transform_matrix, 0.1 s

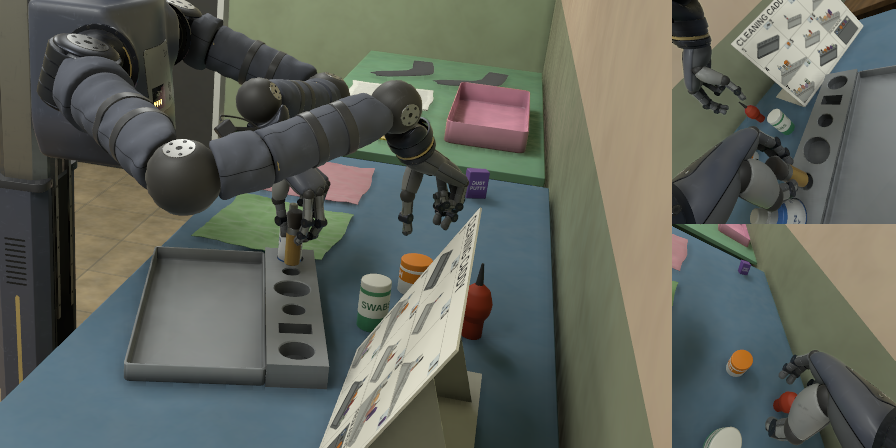R 606 -195 170, 0 0 -100, 70 71 0, 55, tips 15 11 124, 24 82 125, 6 82 125, -10 40 66, -21 40 59. L 400 -153 106, 0 0 -100, -89 46 0, 18, tips 16 -29 124, 24 -62 125, 7 -62 125, -10 -43 56, -22 -42 50. Base. Camera 594 -1490 669, -9 92 -37, 99 13 9
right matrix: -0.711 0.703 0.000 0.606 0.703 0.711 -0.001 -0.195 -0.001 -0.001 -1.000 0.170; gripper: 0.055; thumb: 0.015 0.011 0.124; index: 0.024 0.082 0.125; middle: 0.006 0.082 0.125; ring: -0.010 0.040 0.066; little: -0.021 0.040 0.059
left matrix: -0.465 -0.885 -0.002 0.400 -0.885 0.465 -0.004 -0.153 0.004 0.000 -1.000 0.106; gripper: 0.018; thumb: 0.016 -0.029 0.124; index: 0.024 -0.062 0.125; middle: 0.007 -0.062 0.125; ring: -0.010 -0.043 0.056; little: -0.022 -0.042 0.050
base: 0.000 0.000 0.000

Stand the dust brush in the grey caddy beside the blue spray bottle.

right matrix: -0.711 0.703 0.000 0.606 0.703 0.711 -0.002 -0.195 -0.001 -0.001 -1.000 0.170; gripper: 0.056; thumb: 0.015 0.012 0.124; ring: -0.010 0.040 0.065
left matrix: -0.465 -0.885 0.025 0.399 -0.885 0.465 -0.008 -0.151 -0.005 -0.026 -1.000 0.095; gripper: 0.004; thumb: 0.016 -0.038 0.122; index: 0.022 -0.057 0.124; middle: 0.006 -0.057 0.123
